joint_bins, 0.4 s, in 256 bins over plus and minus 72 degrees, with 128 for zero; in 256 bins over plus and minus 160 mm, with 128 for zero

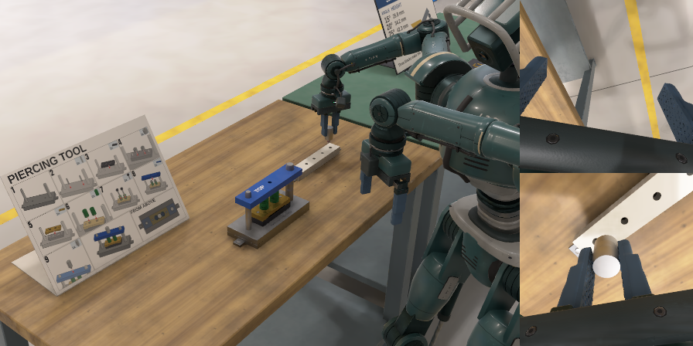R joints 82 127 -98 116 -92 74 -105, 160 -565 92, 0 -1 -100, 100 7 0, 24. L joints 127 34 -107 107 -60 87 -113, 400 116 300, 0 0 -100, 0 100 0, 110. Torso joints 464. Base. Camera 1055 1103 1052, -32 -80 -51, -93 37 0

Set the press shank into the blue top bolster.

132 109 138 138 129 141 124 0 128 128 128 129 128 127 128 255 130 128 128 128
